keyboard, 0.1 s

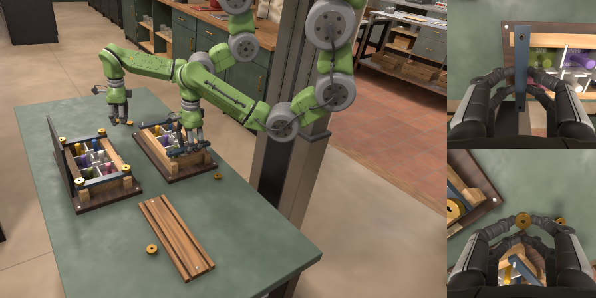R -352 623 1087, 0 100 0, -7 0 100, 20, tips 18 -15 147, 18 21 147, -18 6 143, -18 -7 143. L -67 599 906, 0 100 0, -56 0 83, 16, tips 19 15 146, 18 -17 146, -18 -17 146, -18 15 145. Base. Camera 697, 5 55 83, 100 -9 0

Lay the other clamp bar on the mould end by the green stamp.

R> x15 ring 0 -1 1 L> f3 x15
